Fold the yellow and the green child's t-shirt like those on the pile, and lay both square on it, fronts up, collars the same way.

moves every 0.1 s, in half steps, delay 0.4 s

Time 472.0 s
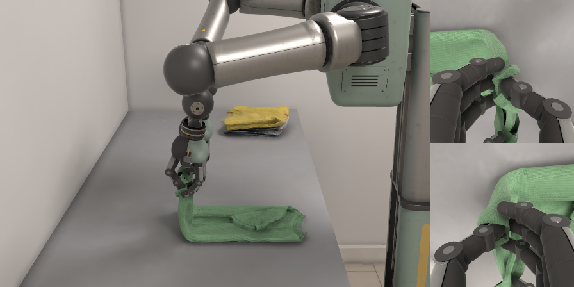C520 R480653635480598496597520487000t500494642i523504644m500512647r477503644e512546700 L479654601481598509403480512004t500507643i523494645m500486647r477493645e493560525

B442500500
B445500500
B453500500
B464500500
B477500500
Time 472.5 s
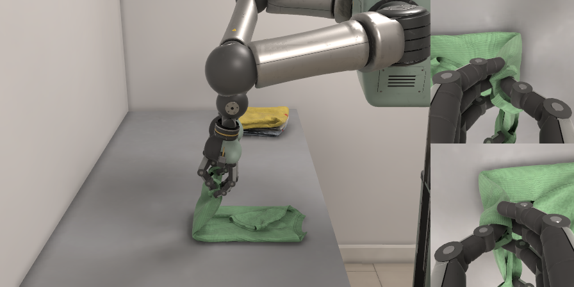C520 R507653632479598496597520487000t500494642i523504644m500512647r477503644e540546697 L506653597480598509403479512004t500507642i523494644m500486647r477493645e520560522

B490500500
hold
hold
hold
hold
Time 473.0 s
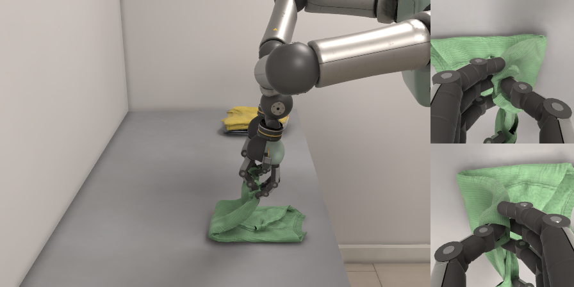C520 R527653629479598496597520487000t500494642i523504644m500512647r477503644e557546694 L526653595480598509403479512004t500507642i523494644m500486647r477493645e537560520

hold
hold
hold
hold
hold
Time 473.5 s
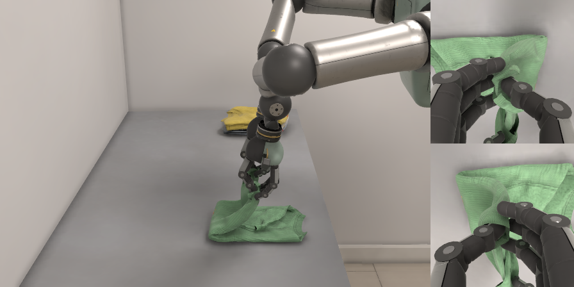C520 R526653630479598496597520487000t500494642i523504644m500512647r477503644e556546695 L525654595481598509403479512004t500507642i523494644m500486647r477493645e537560520

hold
R509500499501500503500 L509500499501500503500
R515504499500500504500 L515504499500500504500
R522510499500500506500 L520510499500500506500
R523512500501500509500 L523512500501500509500
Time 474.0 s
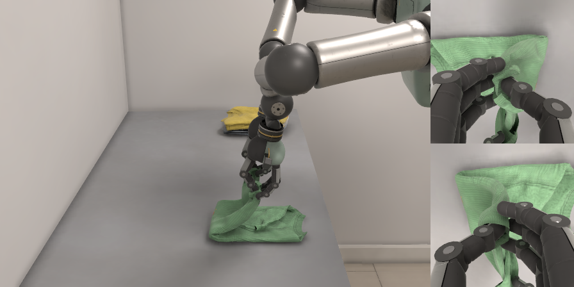C520 R526653629479598496597520487000t500494642i523504644m500512647r477503644e557546694 L525654595481598509403479512004t500507642i523494644m500486647r477493645e537560520

R526516499502500511500 L525516501502500511500
R526518499502500511500 L526520499502500511500
R526520499500500511500 L528522500500500511500
R526520499500500511500 L526520499500500511500
R526522499501500513500 L524524498500500511500
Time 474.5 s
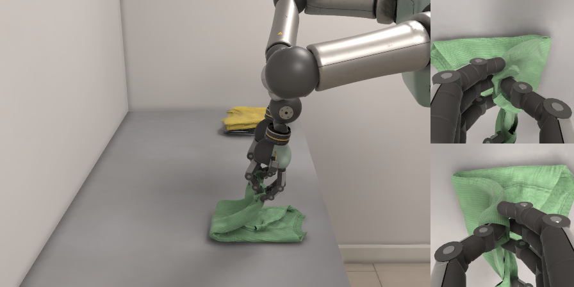C520 R530656629474596497596526487000t500494642i523504644m500512647r477503644e556548694 L529656595475596510404474512004t500507642i523494644m500486647r477493644e537563520

R524524498501500513500 L520524499501500513500
R522526498502500511500 L522526499501500513500
R518526498502500511500 L519524501502500511500
R517528500502500511500 L518526498500500511500
R518528498500500511500 L515528499500500511500
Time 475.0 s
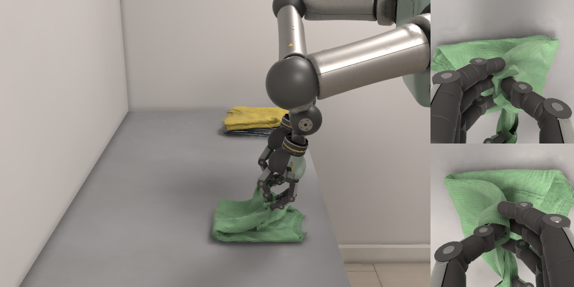C520 R536662629463593498592536488000t500494642i523504644m500512647r477503644e555555692 L535663595465593511408464512004t500507642i523494644m500486647r477494644e538569522

R515526499500500511500e499526485 L515528499502500511500
R515528499502500511500 L515528499502500511500
R513528499502500511500 L515528499500500511500
R511524498500500511500e507538498 L511524500501500509500
R509518499501500509500e510540508 L508518501502500507500
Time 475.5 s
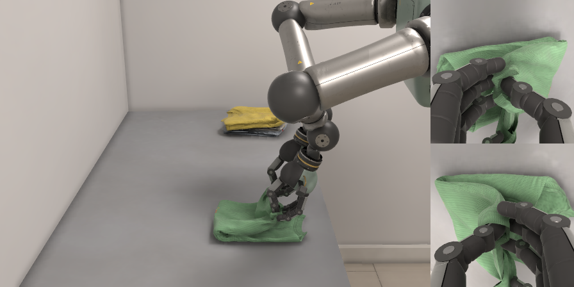C520 R541670629454589500588546489000t500494642i523504644m500512647r477503644e555563688 L539670594455589512412454512004t500507642i523494644m500486647r477494644e539577525

R506512500e509528510 L506512500500500506500
R504506501e506512507 L506506500500500504500
R502502501499500502500
R503498499
hold
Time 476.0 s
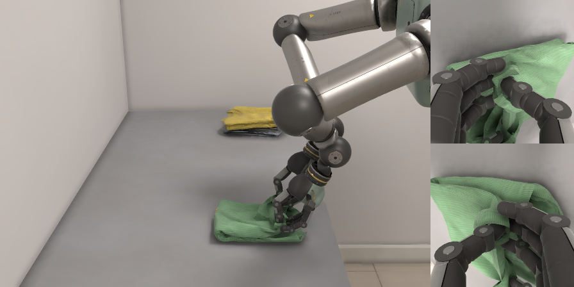C520 R543676628446584501584554489000t500494642i523504644m500512647r477503644e556573686 L541677594448584513416446511003t500507642i523494644m500486647r477494644e541583527

R503498499
hold
Rt500507497 Lt500492497
R504498500501500498500t500502499i500502501m500493498r500503501 L504496501499500497500
R507496498t500494502i500507502m500499499r500508502 L504496500t500494497i500501500m500509497r500501500
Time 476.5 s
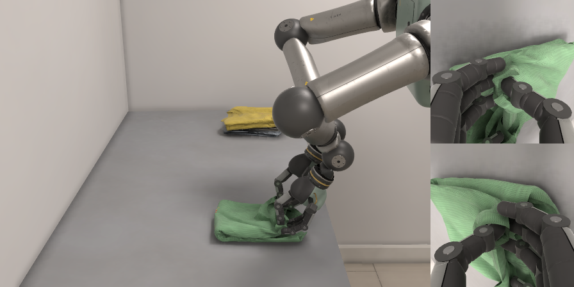C520 R543677628445584501583555489000t500494642i523504644m500512647r477503644e556573687 L542678594447584513417445511003t500507642i523494644m500486647r477494644e541583527

R510494497500500496500t500492503i500508503m500500499r500509503 L506496500500500496500t500499499i500498501m500506498r500498501e497492501
R511494498500500496500t500491502i500507502m500501499r500507502 L507494498t500507502i500493502m500501499r500494502e497490501
R509494499500500496500t500491501i500506501m500504500r500506501 L506494500500500496500t500510502i500491502m500499499r500492502
R509496499500500496500t500496500i500503500m500503500 L508496501500500496500i500494501m500500499
R509494499500500496500t500495500i500505500m500505500r500505500 L508494501500498496500t500510502i500494501m500496500r500493501
R509494499500500496500t500498500i500503500m500503500r500503500 L507494498500498496500t500504500i500497500m500498500r500497500
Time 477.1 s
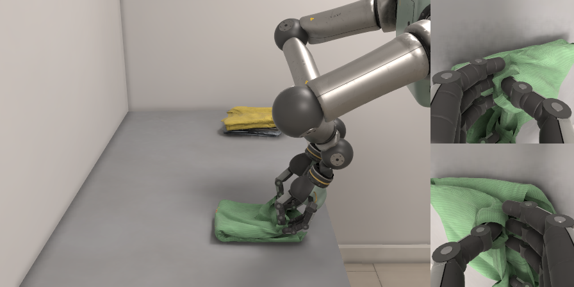C520 R544676628448585501585552489006t500488645i523511646m500512646r477511646e556573687 L542677594449585513415448511005t500509643i523492645m500486647r477492645e541582527

R509494499500500496500t500495500i500505500m500505500r500505500 L507494498500500496500t500505500i500495500m500495500r500495500
R509494499t500497500i500503500m500502500r500503500 L506496500500500496500t500502500i500497500m500498500r500498500
R509496499499500497500t500494500i500505500m500505500r500505500 L506496500t500504500i500495500m500495500r500495500
R507496498500500496500t500497500i500503500m500502500r500502500 L504494500500500496500t500502500i500497500m500497500r500497500
R507492498499500491500t500496500i500504500m500504500r500504500 L506492500498500493500t500504500i500496500m500496500r500496500
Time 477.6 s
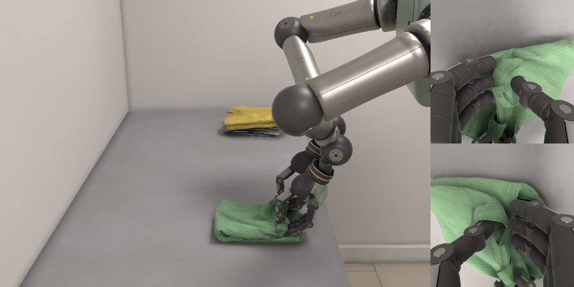C520 R547675628451587500587548489018t500482645i523517646m500517646r477517647e556572688 L544676594453587512413452511019t500519645i523483646m500483647r477483647e541582527

R507490498498500489500 L506490500498500489500t500502500i500498500m500498500r500498500
R508488501499500485500t500496500i500503500m500504500r500504500 L506488500498500482500t500504500i500496500m500496500r500496500
R508484501499500480500 L506484500499500480500i500498500m500498500r500498500
R505480498498500478500t500496500i500503500m500503500r500503500 L505480498498500478500t500504500i500496500m500496500r500496500
R503480499498500478500i500503500m500503500r500503500 L503480499498502478500t500502500i500498500m500498500r500498500
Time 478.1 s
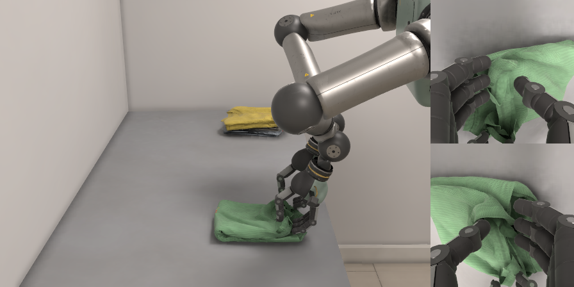C520 R548674628457590499590542488028t500476645i523523646m500522646r477522647e557570690 L545675594459590511410458512028t500524645i523478647m500478647r477478647e540580526

R499480502498500478500t500497500i500504500m500503500r500503500 L498480499498500478500t500504500i500496500m500496500r500496500
R495480502498500478500t500497500m500503500r500503500 L496482500498500478500t500502500i500498500m500498500r500498500
R492482504498500478500t500497500i500503500m500503500r500503500 L491482501498500478500t500504500i500496500m500497500r500496500
R490482503498500478500t500497500 L489484500498500478500t500502500i500498500r500498500
R489484502498500478500t500496500i500503500m500503500r500503500 L489484500498500478500t500504500i500496500m500496500r500496500
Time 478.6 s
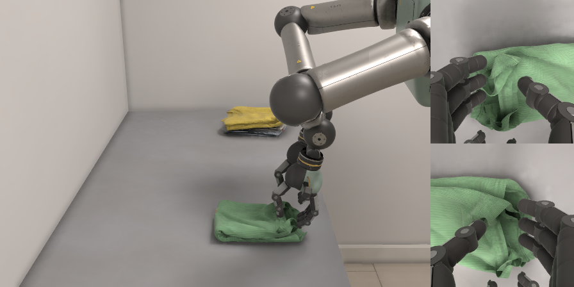C520 R549670628476597497596524488037t500472645i523527647m500527647r477527647e557564694 L546671593478597509403477512037t500528645i523474647m500474647r477474647e539574522

R487486501498500478500t500497500 L489486500498500478500t500502500i500498500m500498500r500498500
R486488503498500478500t500497500i500504500m500504500r500504500 L487486500497500480500t500504500i500496500m500496500r500497500
R484486503498500478500 L487486501497500480500i500498500m500498500e491476514
R486488503497500480500t500496500i500503500m500503500r500503500 L489486502498500478500t500504500i500496500m500496500r500496500e489468519
R489490502498500482500t500497500m500502500 L489490502499500480500i500498500m500498500r500498500e491476518
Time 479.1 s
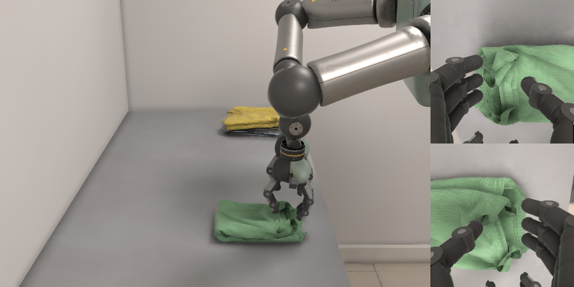C520 R546665628497600494599502487046t500467645i523531647m500531647r477531647e558560697 L543667594499600507401498513045t500532645i523469647m500469647r477469647e539570521

R491492501499500487500t500497500i500502500m500502500r500502500 L491492501499500487500t500503500i500497500m500497500r500497500e494488515
R496494500499500491500i500502500m500502500r500502500 L496494499498500493500
hold
hold
L502498501500500500500
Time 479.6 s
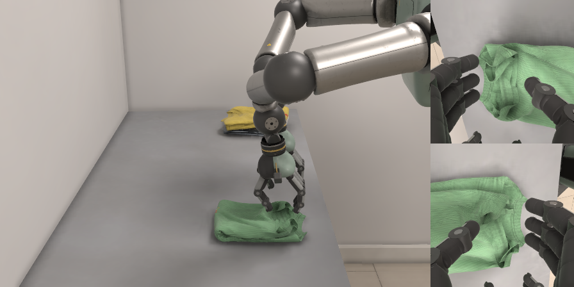C520 R543663629515599492598484487053t500464645i523534647m500534647r477534647e557558696 L540664594517598504402516512052t500536645i523466647m500466647r477466647e537565524

hold
hold
hold
L503500499
L503502499
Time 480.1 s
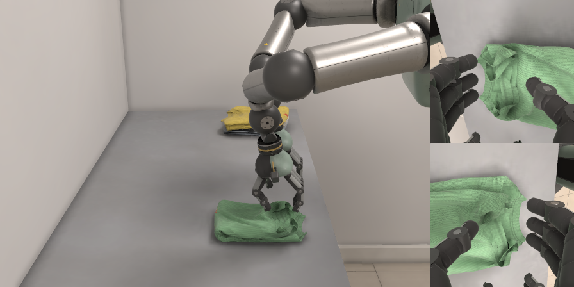C520 R543662629517598492598482487055t500463645i523535647m500535646r477535647e557558695 L540664594518598504402518512055t500537645i523464647m500465647r477465647e536564525

hold
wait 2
R497504497497500497500 L499504502501500496500
R490510492496502494500 L497510503503500493500
R487516489495502492500 L496516505503500491500
R485520488493502489500 L496520505504498489500
